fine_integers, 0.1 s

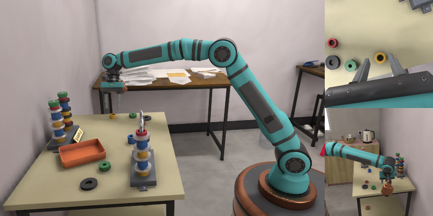R 927 -158 62, 0 41 -91, 100 0 0, 48. Camera 668 1002 489, 1 -94 -35, -100 0 -1
92702,-15811,6242,-19831,-19881,-4238,4776

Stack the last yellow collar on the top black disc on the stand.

92786,-15893,5395,-19831,-19881,-4235,4776
